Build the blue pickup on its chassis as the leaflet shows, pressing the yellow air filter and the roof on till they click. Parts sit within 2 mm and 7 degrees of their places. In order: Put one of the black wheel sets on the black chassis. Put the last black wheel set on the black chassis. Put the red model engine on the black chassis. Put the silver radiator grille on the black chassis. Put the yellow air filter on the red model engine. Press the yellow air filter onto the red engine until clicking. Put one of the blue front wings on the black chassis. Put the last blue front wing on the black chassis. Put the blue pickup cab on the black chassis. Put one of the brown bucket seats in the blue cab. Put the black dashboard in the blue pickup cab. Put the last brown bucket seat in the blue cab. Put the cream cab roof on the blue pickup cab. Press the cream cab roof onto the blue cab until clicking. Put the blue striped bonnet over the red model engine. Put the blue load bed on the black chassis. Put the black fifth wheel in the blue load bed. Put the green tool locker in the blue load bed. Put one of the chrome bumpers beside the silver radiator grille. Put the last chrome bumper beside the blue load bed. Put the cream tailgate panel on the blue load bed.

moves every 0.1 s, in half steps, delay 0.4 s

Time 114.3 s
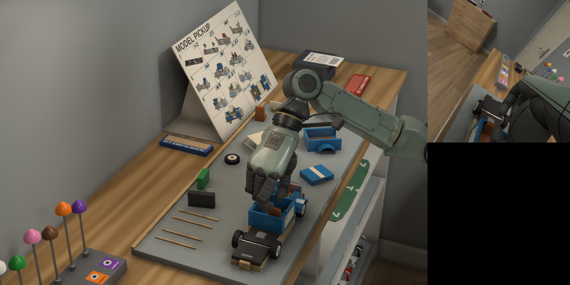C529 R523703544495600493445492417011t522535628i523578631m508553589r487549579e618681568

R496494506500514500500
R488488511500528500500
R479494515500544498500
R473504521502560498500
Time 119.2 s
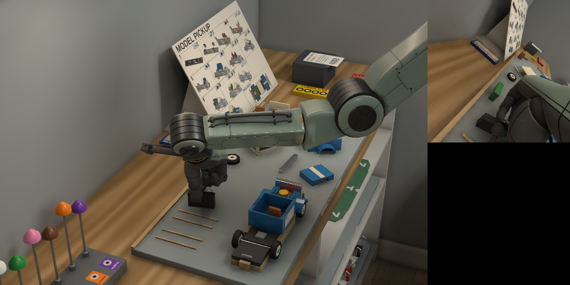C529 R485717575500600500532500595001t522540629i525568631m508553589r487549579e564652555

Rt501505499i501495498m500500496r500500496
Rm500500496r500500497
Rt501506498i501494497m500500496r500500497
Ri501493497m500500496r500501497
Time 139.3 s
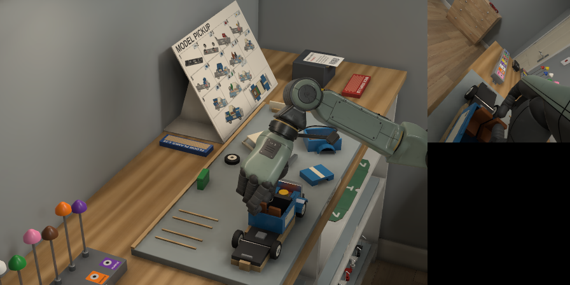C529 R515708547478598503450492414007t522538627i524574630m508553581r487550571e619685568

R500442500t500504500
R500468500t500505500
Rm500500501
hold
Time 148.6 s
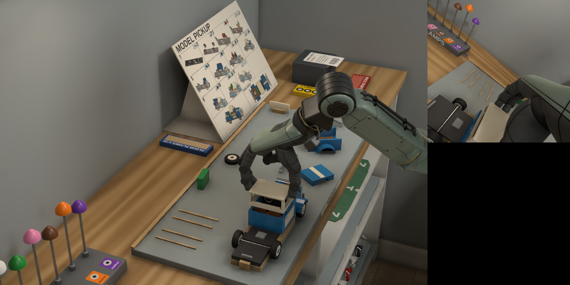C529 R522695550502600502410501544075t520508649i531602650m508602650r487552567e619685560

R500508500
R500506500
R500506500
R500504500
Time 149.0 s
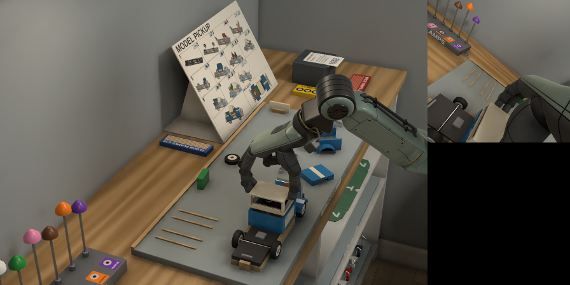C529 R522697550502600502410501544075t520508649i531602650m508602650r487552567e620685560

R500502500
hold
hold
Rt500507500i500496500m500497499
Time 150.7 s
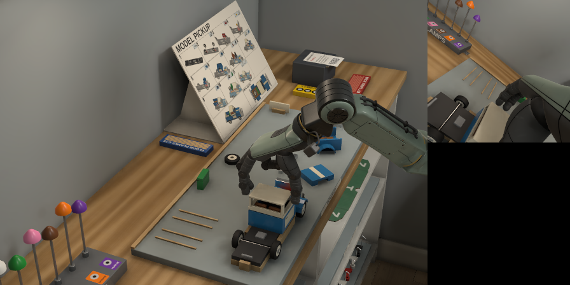C529 R522698550502600502410501544090t520501649i531609650m508610650r487549574e621685560

hold
R502484500
R504470498
R516476493
R532492489
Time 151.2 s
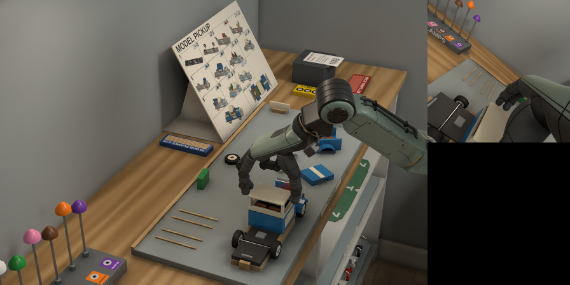C529 R522698550502600502410501544089t520502649i531610650m508610650r487548579e621685560

R543500486498500502500
R543500486
R539500486
R530502489498502500500
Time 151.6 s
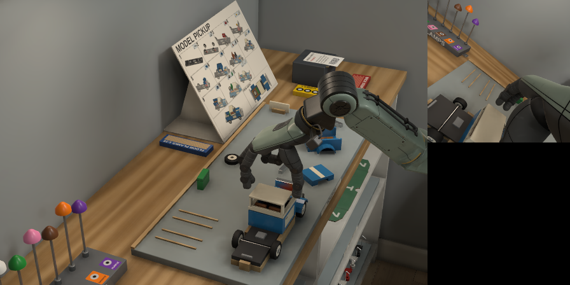C529 R524694550502600502410501544089t520502649i531610650m508610650r487548579e620685560

R518506493
R506508498
R500510500
R500514500
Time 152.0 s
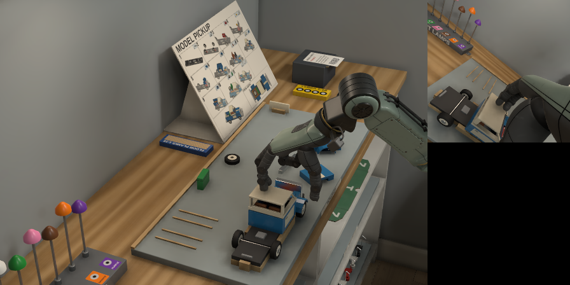C529 R533694547500600501410500544089t520502649i531610650m508610650r487548579e628686561

R500518500
R500520500
R500524500i500501500
R500526500
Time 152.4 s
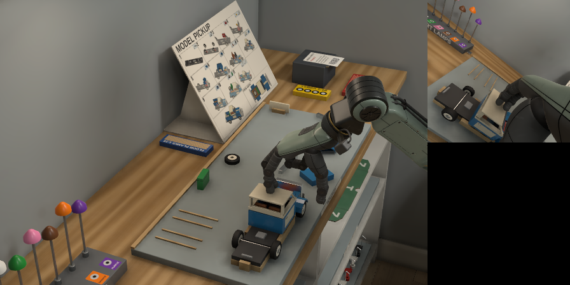C529 R535695546500600500410500545089t520502649i531610650m508610649r487548579e630686562

R500528500m500501502
R500530500
hold
hold
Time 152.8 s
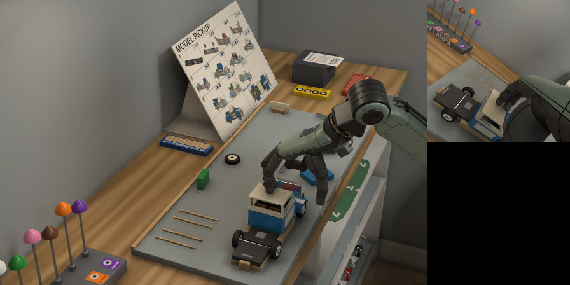C529 R535696546497600501411497545089t520502649i531609650m508610649r487548579e632686562

Ri500502500m500502503
hold
hold
R500500500i501502500
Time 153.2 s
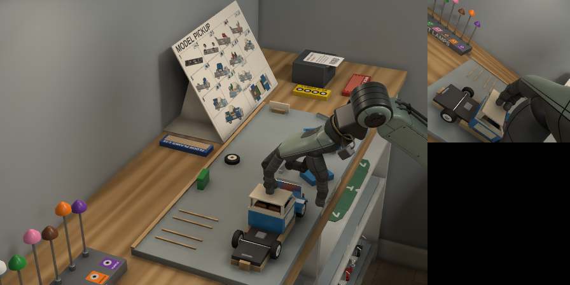C529 R535696546495600502411495545089t520502649i530609650m508610649r487548579e633686563

R500476500
R496476502i501500500m500501502
Ri500499500m500499499
hold
R502498500m500499498
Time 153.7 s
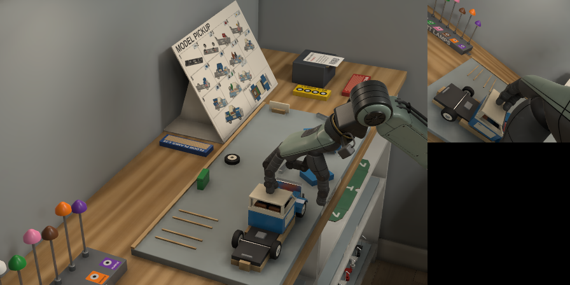C529 R535695545498600502410497544090t520502649i531611650m508611651r487548579e632687562

R500498502500498500500t500501500i499499500
R502488510500494500500t500504500i500495500m500497500
R507478522500490500500i500495500m500495500
R516488545500480500500t500504500i500495500
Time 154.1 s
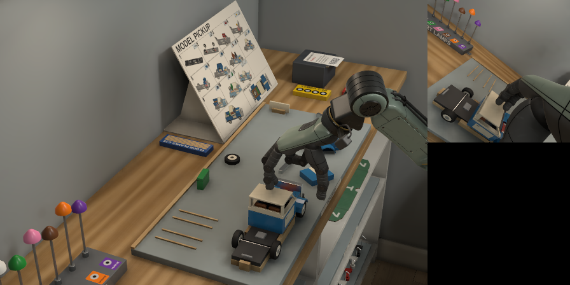C529 R535692546500600500410500544090t520502649i531610650m508610651r487548579e628686561

R525506565500468500500t500504500i500497500m500495500
R525518573500466500500t500502500i500499500m500499500
R523524569500468500500t499500500m500499500
R523526565500470500500t500502500i500499500m500499500
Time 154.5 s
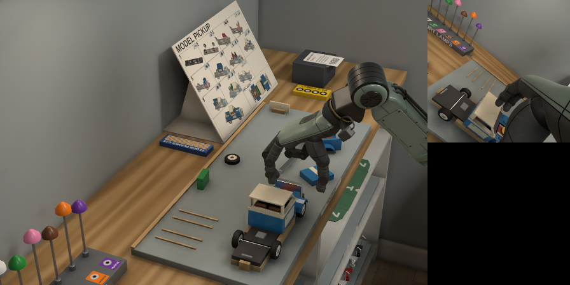C529 R536689549500600500408500539082t520505649i531606650m508607650r487548579e628686562

R521526563502470502500t500504500i500498500m500497499
R521526563502470502500t500499500i500499500m500499500
R523528563500470500500t499500500
R523528565500470500500t500499500
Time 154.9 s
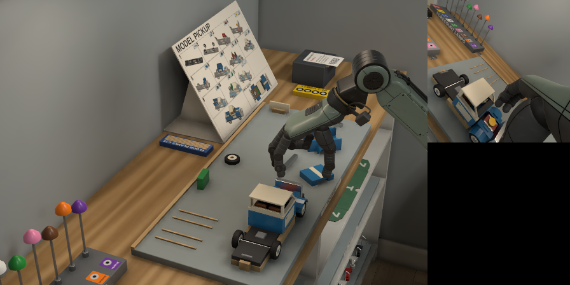C529 R541694564501600500401501514078t520507649i531604650m508605650r487548579e640687566

R521528565502470500500t500501500
R521528565502470498500
R523528569502468498500
R527530577500464498500
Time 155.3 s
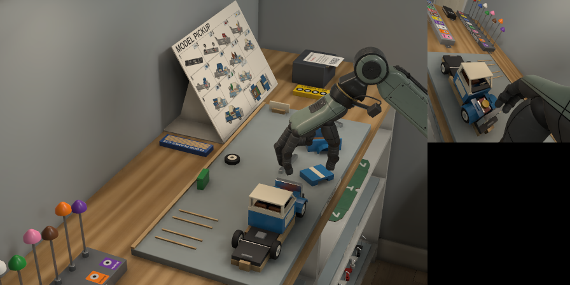C529 R546699578500600500400500491076t519508649i531603650m508603650r487548579e646687564

R525532569500466500500
R516532551502476500500
R509524528502488498500
hold
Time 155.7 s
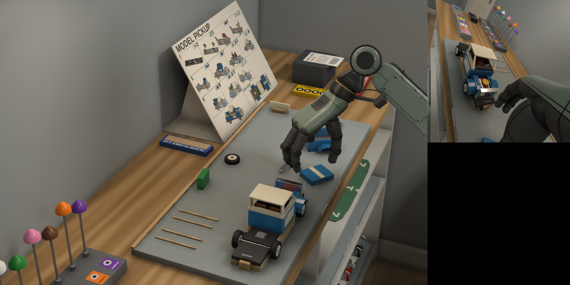C529 R551706593500600500406500467075t519509649i531603650m508603650r487548579e642687564

R500502500
hold
hold
R500518500500498500500
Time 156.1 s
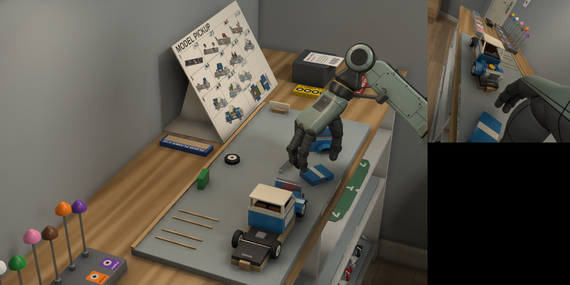C529 R555711603500600500412500452075t519509649i531603650m508603650r487548579e637687568

R500534498
R500538498
R500532500
R500518502502500500500
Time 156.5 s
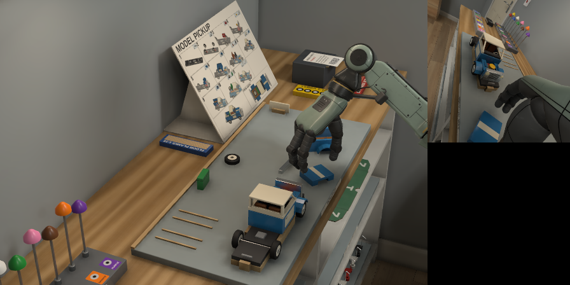C529 R554712603500600500412500452075t519509649i531603650m508603650r487548579e637687568

R500506500
hold
hold
Rt500501500i500498500m500498500
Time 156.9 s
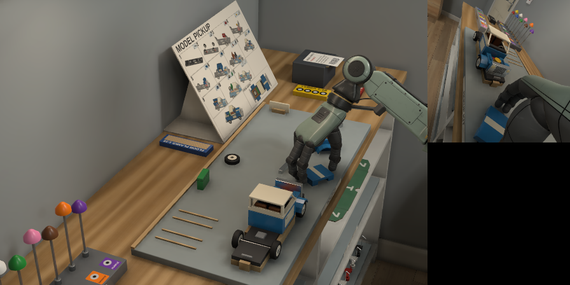C529 R555719603500600500412500452075t519509649i531603650m508603650r487548579e639687567

Rt500504500i500495500m500495500
hold
Rt500504500i500495500m500495500
Rt500504500i500495500m500495500
Rt500504500i500495500m500495500
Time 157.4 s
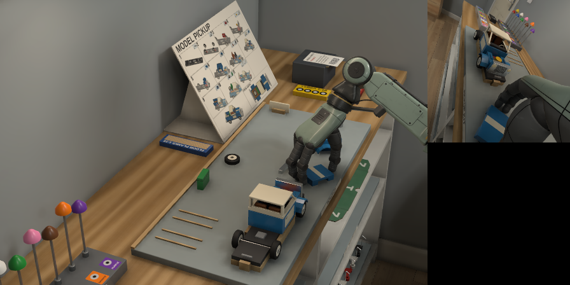C529 R554720603500600501412500452074t519509649i531602650m508603650r487548579e639687566

Rt500504500i500495500m500495500
Rt500501500i500499500m500499500
Rt500507500i500498500m500497499r500500499
Rt501512499i499496500m500496499r500500496
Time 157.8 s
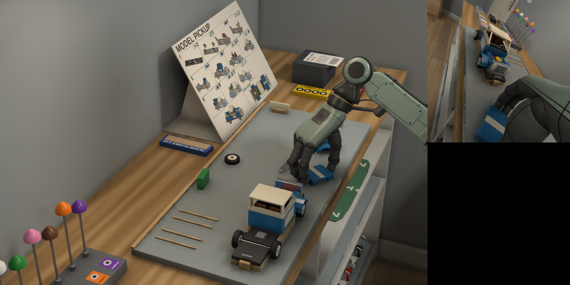C529 R554720603500600501412500452064t520513649i531596650m508596650r487548579e639687566

Rt501514498i499494499m500494498
Rt501514498i499493499m500493498r500500496
Ri500492499m500492499r500500497
Rr500500497
Rm500493499r500500497
R500496500t500514499r500501497
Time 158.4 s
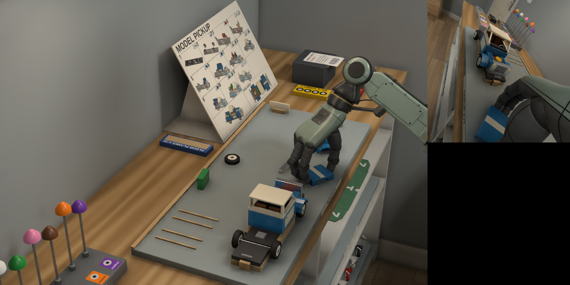C529 R554720603500600501412500452060t520515649i531595650m508595650r487548576e639687566

R500484500
R498468498500502500500r500501497
R489452486500512500500
R477444469500526500500
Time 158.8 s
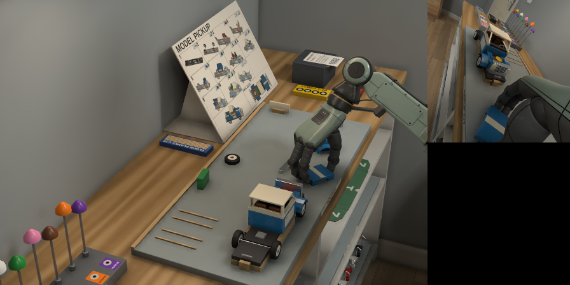C529 R554720603500600501412500452060t520515648i531594650m508594650r487548573e639687566

R468450451500536500500t501514499r500502498
R462458442500542500500
R460462440500544500500
R460464442500544502500
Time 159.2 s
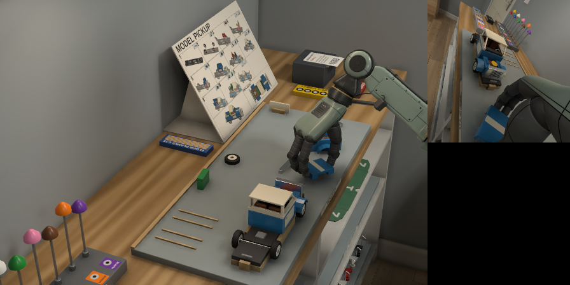C529 R553713602500600501410500455060t519515649i531594650m508594650r487550569e639687567

R462466446500542502500
R464466446500542502500
R462466446500540502500
R462468446498540500500
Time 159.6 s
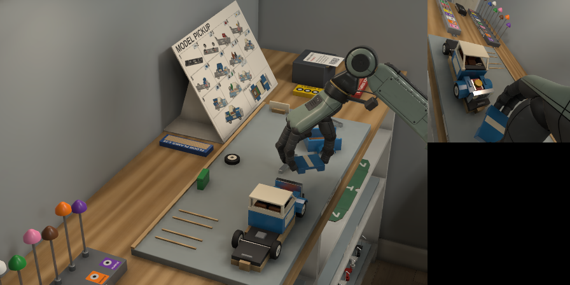C529 R546703590501600501401501484060t519515649i531594650m508594650r487551567e641687565

R464476448498538500500
R468488455500534500500
R479512469500524500500
R493536486
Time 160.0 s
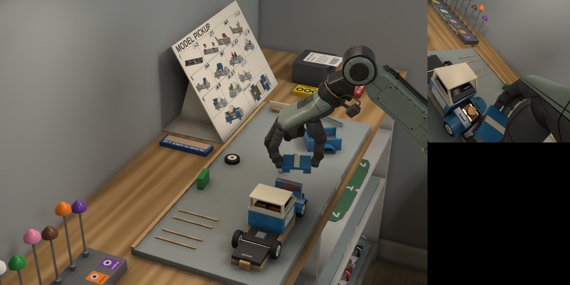C529 R537696578501600502401501516060t519515649i531594650m508594650r487551567e638687566

R500548498
R502548502
R500532502500500502500
hold
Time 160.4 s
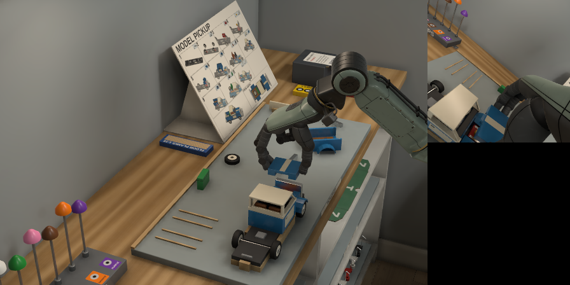C529 R531694568501600501409501541060t519515649i531594650m508594650r487551567e629686565

hold
hold
hold
R498502498500502500500
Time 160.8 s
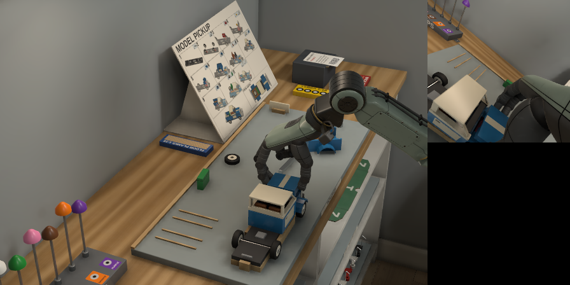C529 R531703568501600501409501541060t519515649i531594650m508594650r487551567e635687565

R496504496502504500500
R498504496
R500504498
R500504500
R500506502
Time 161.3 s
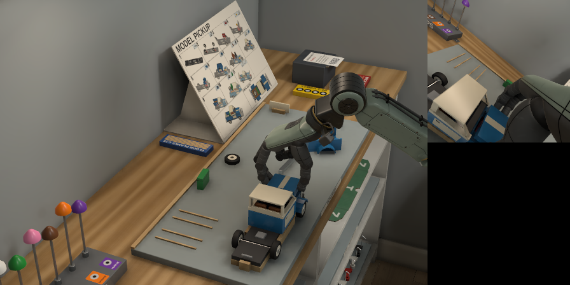C529 R531704568501600501409500542060t519515649i531594650m508594650r487551567e635687565

R500508500
R500508500
R500508500t502514499i499493499
R500508500
